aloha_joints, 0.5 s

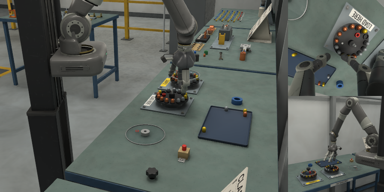R joints -6 29 -8 122 4 36 -117, 508 10 122, -1 5 -100, -10 99 5, 32, tips 0 -29 176, 30 124 157, 0 26 178, -30 124 157. Torso joints 873. Base. Camera 316 -1314 666, 1 91 -41, 100 -2 0
[-0.107, 0.504, -0.133, 2.121, 0.070, 0.624, -2.039, 0.21, 0.000, -0.029, 0.176, 0.030, 0.124, 0.157, 0.000, 0.026, 0.178, -0.030, 0.124, 0.157, 0.873, 0.000, 0.000, 0.000]

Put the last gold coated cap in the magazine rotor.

[0.084, 0.634, -0.189, 1.954, 0.122, 0.683, -2.075, 0.21, 0.000, -0.029, 0.176, 0.030, 0.124, 0.156, 0.000, 0.026, 0.178, -0.030, 0.125, 0.157, 0.873, 0.000, 0.000, 0.000]
